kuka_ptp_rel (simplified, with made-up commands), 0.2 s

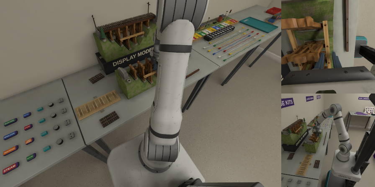R joints 31 23 110 0 47 53, 479 -249 129, 0 0 -100, -99 -10 0, 24. Torso joints 503. Base. Head -27 53. Camera -10 116 676, 53 -27 -80, -45 -89 0

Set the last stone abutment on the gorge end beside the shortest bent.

PTP_REL {A1 0.00, A2 -2.41, A3 -1.64, A4 0.00, A5 4.07, A6 0.00}
